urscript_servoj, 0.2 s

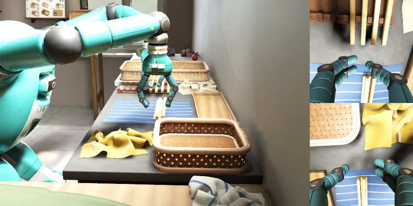R joints 121 69 -74 89 101 -96 -131, 572 -223 96, 0 0 -100, -100 1 0, 49, tips 0 -34 146, 12 33 147, -12 33 147. L joints 137 68 -99 102 -76 76 59, 547 169 64, 9 -1 -100, 100 -1 9, 16, tips 0 17 146, 12 -16 147, -12 -16 147. Torso joints 328. Base. Camera 609 -1269 391, -4 96 -27, 100 4 0
servoj([2.1131, 1.2049, -1.2874, 1.5562, 1.7552, -1.6800, -2.2922]) # right
rq_move(155) # right
set_thumb([0.000, -0.034, 0.146]) # right
set_index([0.012, 0.033, 0.147]) # right
set_middle([-0.012, 0.033, 0.147]) # right
servoj([2.3837, 1.1937, -1.7227, 1.7842, -1.3225, 1.3297, 1.0307]) # left
rq_move(224) # left
set_thumb([0.000, 0.017, 0.146]) # left
set_index([0.012, -0.016, 0.147]) # left
set_middle([-0.012, -0.016, 0.147]) # left
set_torso([0.328])
set_base([0.000, 0.000, 0.0000])

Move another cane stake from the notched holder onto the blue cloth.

rq_move(154) # right
servoj([2.3751, 1.3210, -1.7327, 1.8324, -1.3311, 1.3419, 0.9512]) # left
set_index([0.012, -0.015, 0.147]) # left
set_middle([-0.012, -0.015, 0.147]) # left
